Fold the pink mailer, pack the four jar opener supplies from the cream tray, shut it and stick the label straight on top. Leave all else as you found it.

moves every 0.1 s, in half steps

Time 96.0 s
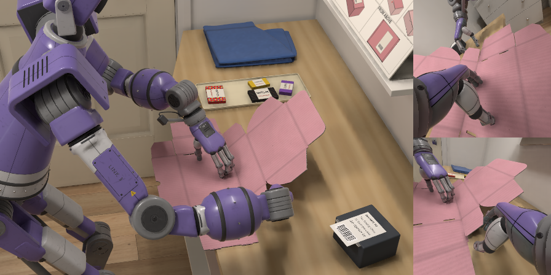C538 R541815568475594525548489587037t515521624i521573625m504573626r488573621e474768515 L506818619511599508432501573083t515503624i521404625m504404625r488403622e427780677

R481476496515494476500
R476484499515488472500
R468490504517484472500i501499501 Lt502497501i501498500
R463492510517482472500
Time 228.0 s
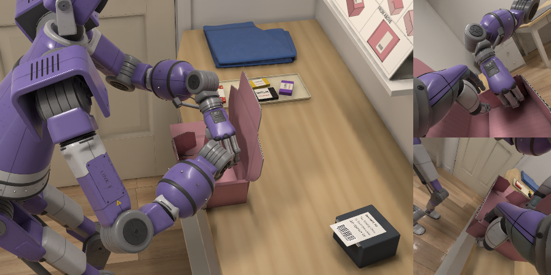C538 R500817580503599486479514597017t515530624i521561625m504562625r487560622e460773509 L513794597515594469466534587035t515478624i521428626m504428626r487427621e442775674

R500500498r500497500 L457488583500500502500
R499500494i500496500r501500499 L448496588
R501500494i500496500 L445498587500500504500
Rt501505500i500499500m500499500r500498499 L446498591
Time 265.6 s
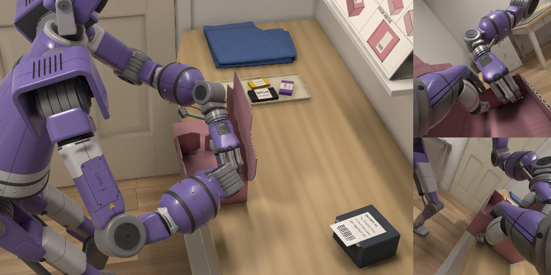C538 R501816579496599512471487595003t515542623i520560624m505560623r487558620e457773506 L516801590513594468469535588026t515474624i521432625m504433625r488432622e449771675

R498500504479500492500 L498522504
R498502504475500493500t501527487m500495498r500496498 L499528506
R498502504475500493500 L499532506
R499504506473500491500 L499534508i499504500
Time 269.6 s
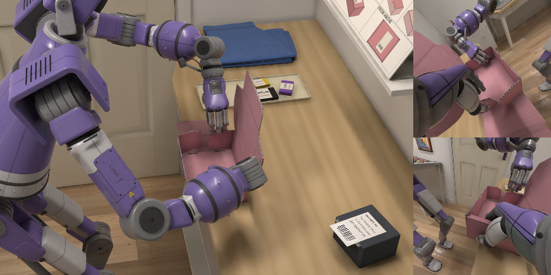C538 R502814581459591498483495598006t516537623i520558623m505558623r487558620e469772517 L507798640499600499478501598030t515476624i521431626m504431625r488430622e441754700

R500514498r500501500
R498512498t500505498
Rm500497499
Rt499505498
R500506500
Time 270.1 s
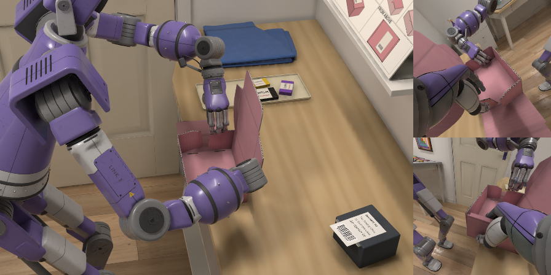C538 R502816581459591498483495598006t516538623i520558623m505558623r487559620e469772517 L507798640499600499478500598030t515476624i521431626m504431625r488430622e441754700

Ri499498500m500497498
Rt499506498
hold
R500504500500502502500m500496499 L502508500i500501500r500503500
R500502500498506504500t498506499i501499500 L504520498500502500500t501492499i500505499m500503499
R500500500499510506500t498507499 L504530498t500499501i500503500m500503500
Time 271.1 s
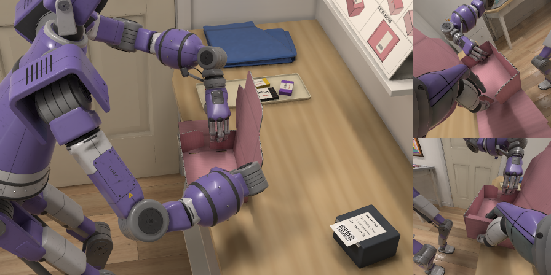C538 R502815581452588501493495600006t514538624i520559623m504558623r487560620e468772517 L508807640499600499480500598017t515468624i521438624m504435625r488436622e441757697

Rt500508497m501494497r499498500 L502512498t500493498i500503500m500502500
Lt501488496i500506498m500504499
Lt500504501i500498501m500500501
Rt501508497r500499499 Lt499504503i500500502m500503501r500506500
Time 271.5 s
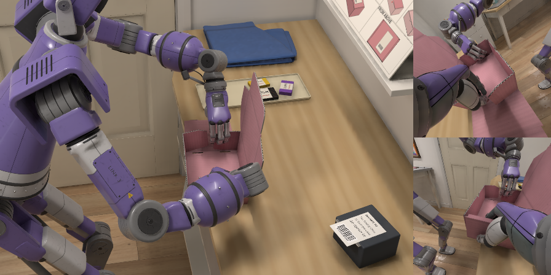C538 R502815581451587501495496600006t514538623i520559623m505558623r486559620e468772517 L508809639499600499480500598004t516459621i521442624m504439624r488436622e442758696

Rm500493497r501499499 Lt499505503m500503501
Lt500498501i500504500m500505500r500505500
Lt500496499i500504499m500502500
Ri500499499m499493496 Lt501488496i500508497m500503498
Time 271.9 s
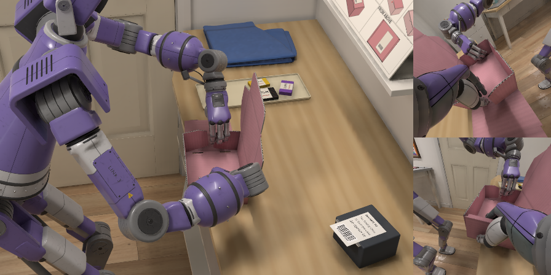C538 R502815581451587501495496600006t515538623i520559623m505558623r487559619e468772517 L508809639499600499480500598006t515463624i521443625m504442625r488442622e442758696

Rt500509496 Lt500498500i500501500m500501500
Lt500496499i500501500m500501500r500502499
Lt500493498i500503499m500502500r500503499
Rt501510497 Lt501485494i499508497m500504498r500504498
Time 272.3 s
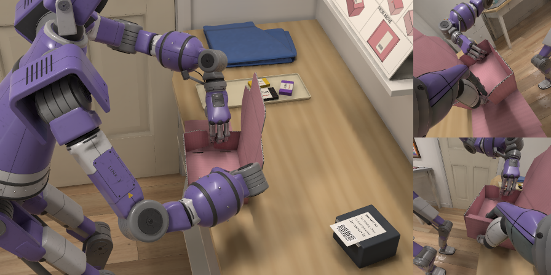C538 R502815581451587501495496600006t514538623i520559623m504558622r487559619e468772517 L508809639499600499481500598000t516458623i521447624m504444625r487442622e442758696

Rr500498500 Lt503476488i499513494m501507496r501506498
Ri500499500 Lt504471483i499516492m501509495r501507497
Rt501510497m501492497 Lt504473485i499517492
Rr500499499 L500502500500500498500t504479489i500516493m500505499r500501500
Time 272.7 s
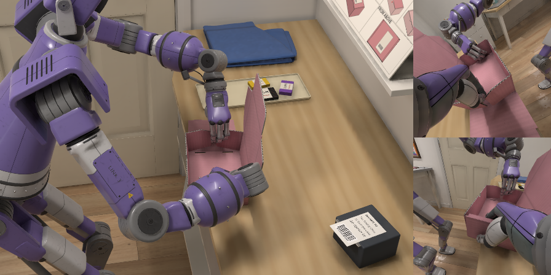C538 R502815581451587501495496600005t515538623i520559623m504558622r487558620e468772517 L508809639499600499480500598000t514453621i518446624m504448623r488448620e442758696

Rt501511497 L496506498501500492500t501508504i503499501m500497503r499498502
Rm500492496r500500499 L492508499503500488500t501504504i502503501m500501503r499501502
Rt501511496 L490510499502500486500m500502502r500502501
L492510497502500486500t502493498i499506498m500503499
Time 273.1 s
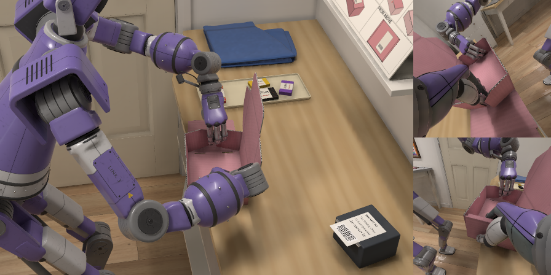C538 R502815581451587501495496600005t515538623i520559623m505557623r486559619e468772517 L507811639508600501480501598000t514457625i522447626m504448626r487449622e438758698

L494508499501500488500t503479491i498513494m500507496
Ri500498500r500499500 Lt504474488i498516493m500508496
Rm500492495 L498502500t503479491i499514495m501507497
Rt501511496 Lt503489495i502509497m501504498
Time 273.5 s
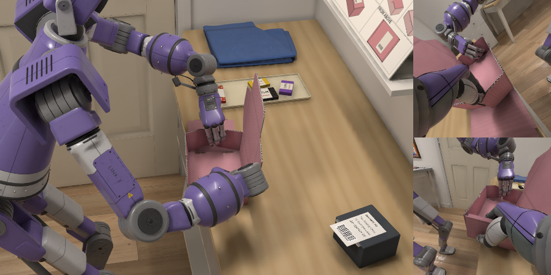C538 R502815581451587501495496600005t515538623i520559624m505557622r486559619e468772517 L507811639512599501480501598000t513454623i519447626m504449625r488449622e436759699

Rr501500501 L500500500t502500499i504503499m500501500
Lt501501499m499500500
R500500498t501512496 L500498500502500496500t501499499m500501500
Ri500498499 L498498498503500494500
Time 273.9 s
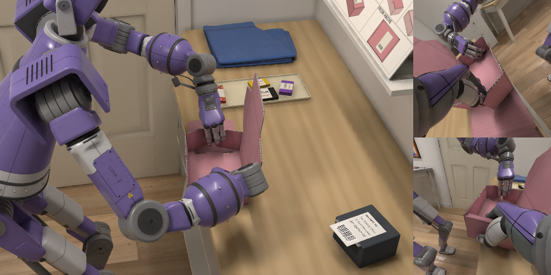C538 R502815581451587501495496600005t515538623i520559624m505558622r487559620e468772517 L507811639513599501481501598000t514457623i522447626m504449626r488449622e435758699

R500502498r499500499
Lm500501499
Rm500491495
hold
L500494500
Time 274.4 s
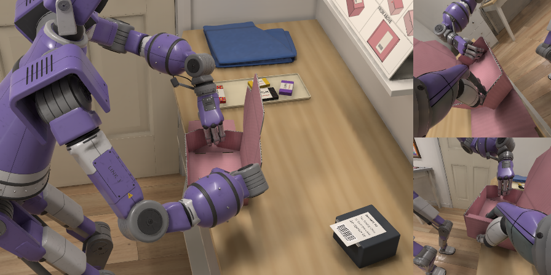C538 R502815581451587501495496600005t515538623i520559623m504558622r486559619e468772517 L507811639515599502481501598000t514457623i522447626m504450625r488449622e435758699

Rt501512495 L500476502500502500500t500501500i500499500m500498500r500497500
L506460501500504504500t500505500i500496500m500496500r500495500
Ri500498499 L516456500499508512500t500513501i501488501m500491501r500492500
Rm501490496 L528458499498512518500t500517501i499485500m500486500r500487500
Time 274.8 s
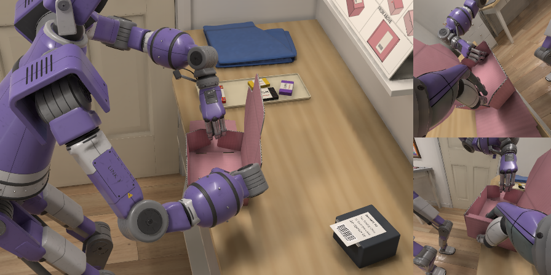C538 R502815581451587501495496600005t515538623i520559623m504557622r486559619e468772517 L508804639511599502484500599004t514462624i522442626m504445625r488444621e438756699

L534466500498512518500m500487500r500490500
L532478500498510516500r500491500
L528494499499506510500t501502500
L520512498t501497500i500503500m500502500r500501500
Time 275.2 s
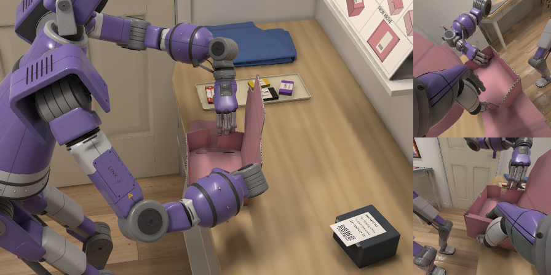C538 R502815581451587501495496600005t515538623i520559623m505557623r486559619e468772517 L514799639500600500491500600028t514475624i521431626m504432625r488432621e449754694

Rt500512496m500490495 L510528499r500502500
L504534500
L502538500
L500532500
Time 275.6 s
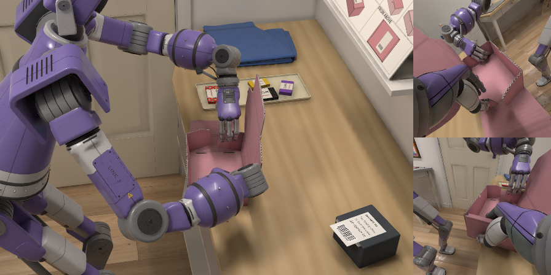C538 R502815581451587501495496600005t515538623i520559623m505557623r486559619e468772517 L516806639500600500491500600022t515472624i521434626m504435625r488434621e450756691

Rt500513495 L500518500
hold
hold
Lt500497500i500505500m500504500r500503500
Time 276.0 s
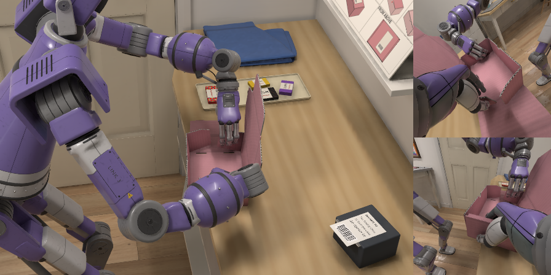C538 R502815581451587501495496600005t515538623i520559623m505557623r486559619e468772517 L516808639500600500491500600022t515471624i521435626m504435625r488434621e450757691

Rm500490494 Lt500496500i500506500m500505500r500505500
Lt500496500m500505500
Lt500499500m500501500r500503500
Lt500492498i500506498m500502499r500502500
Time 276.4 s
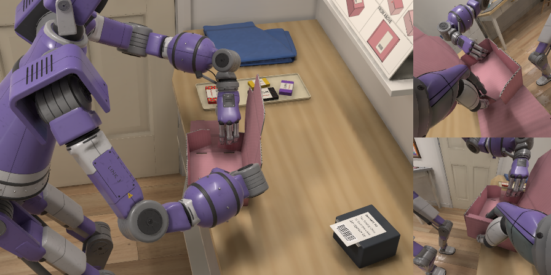C538 R502815581451587501495496600005t515538623i520559623m504557622r486559619e468772517 L516808639500600500491500600013t515468624i521441625m504440625r488439621e450757691

Lt500498500i500501500m500501500
Lt500494498i500503499m500502499r500506500
Rt501514495i500498500 Lt500503501i500498501m500500501r500504500
Lt500498501i500504501m500504501r500504500
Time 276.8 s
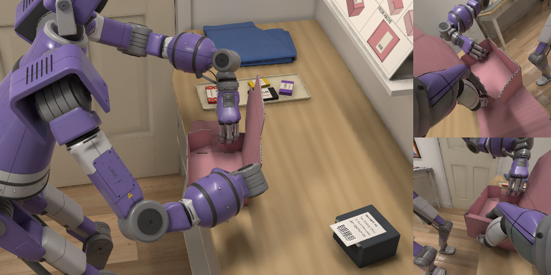C538 R502815581451587501495496600005t515538623i520559623m504557622r486559619e468772517 L516808639500600500491500600007t515464623i521443625m504441625r488443622e450757691

Rm501490495 Lt500503501r500500499
Lt500502500i500507499m500506499r500499500
Ri500498499 Lt500496499i500504499m500502499r500501500
Lt502480493i499511495m501505497r500502499
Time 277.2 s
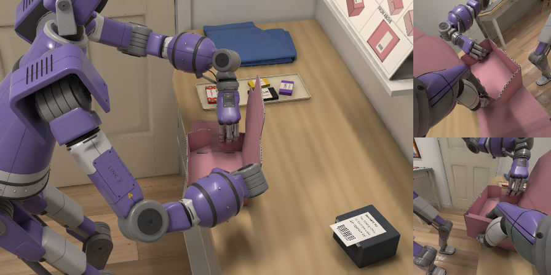C538 R502815581451587501495496600005t515538623i520559623m506557622r486559619e468772517 L516808639500600500491500600002t515464624i521449625m504446625r488443622e450757691

Lt504467485i498517491m501508495r500505498
Lt505463480i498521489m501511494r501506497
L500500500t505465481
Rt500514495 Lm500511494
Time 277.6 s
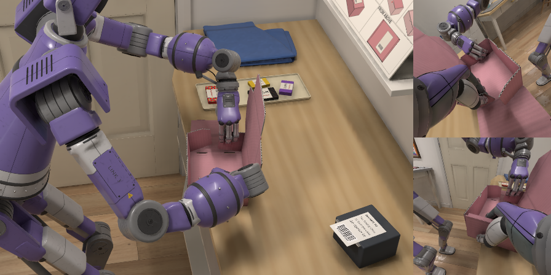C538 R502815581451587501495496600005t515539623i520559623m506557622r486559619e468772517 L516808639500600500491500600000t515460623i521449625m505447624r488444621e450757691

L500500500i498522488
hold
hold
Rt499513495i500497499 L498500502
R500500498500498500500 L492500503500496500500
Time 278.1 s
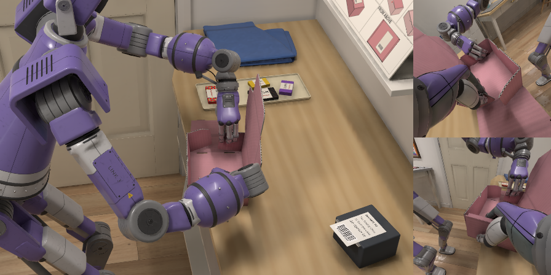C538 R502815581451587501495496600005t515539623i520559623m506558622r486559619e468772517 L515808639500600500491500600000t515460623i520449625m503447624r488444621e449757691

R500500500500494500500m499489494 L486500504500492498500
R498498500500492500500 L483500506500490498500
R498500500500490500500 L479502506502490496500
R500500500500490500500 L476504505501490494500
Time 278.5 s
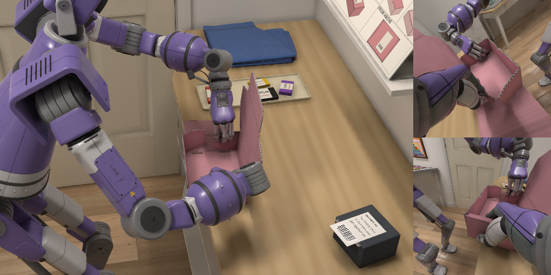C538 R502815581451587499489495599005t515539623i520559623m505558622r486559619e470772518 L512808639501600500485500599000t514460623i520450625m503447624r488444621e445758694

R500500500500490500500 L476506503501490490500
R500500500500492500500 L474508503503490490500
R500500500502494500500m500488494 L476510503503492490500
R502500500508500501500 L480508502501494488500
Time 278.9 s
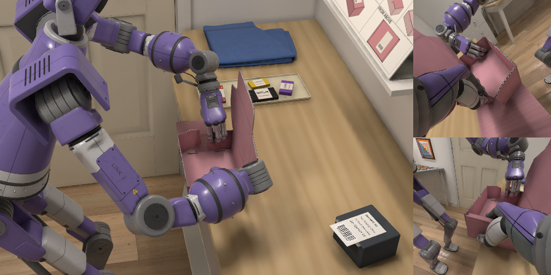C538 R502815581452587497483494598005t514539623i520559623m504558622r486559619e471772520 L507810640510600502478500598000t514460623i520450625m503447624r488444621e437758698

R502502498512506503500t500512495 L486508502501496490500r500504499
R502504496515510504500 L492506499501498494500
R502502496515510504500i500497499 L496506498502498496500
R502504496508508503500t501514495
